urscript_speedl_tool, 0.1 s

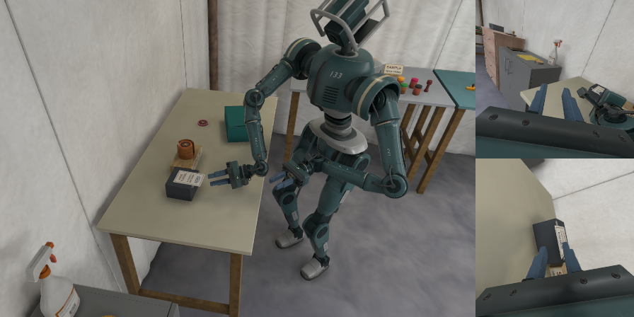R -81 935 1039, -97 21 -12, -21 -98 3, 30. L 166 856 941, -84 6 -53, -54 -3 84, 30. Base. Camera 1011, 2 62 79, 100 -3 0

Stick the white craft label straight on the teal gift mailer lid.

speedl(in_tool([-0.017, 0.025, 0.065, -0.02, -0.03, 0.07]), a=5) # right
rq_move(185) # right
speedl(in_tool([0.000, 0.000, 0.000, 0.00, 0.00, 0.00]), a=5) # left
rq_move(186) # left
set_base([0.000, 0.000, 0.00])
